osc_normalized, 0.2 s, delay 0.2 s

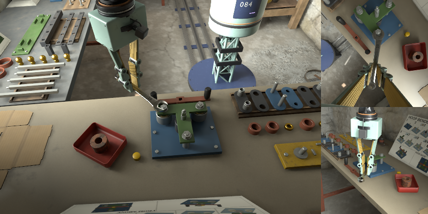R 661 -555 94, 0 0 -100, 67 -74 0, 18. Camera 1179 -469 562, -65 0 -76, 6 100 -5

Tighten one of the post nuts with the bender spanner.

[-0.035, 0.046, -0.001, 0.007, -0.002, -0.113, 1.00]
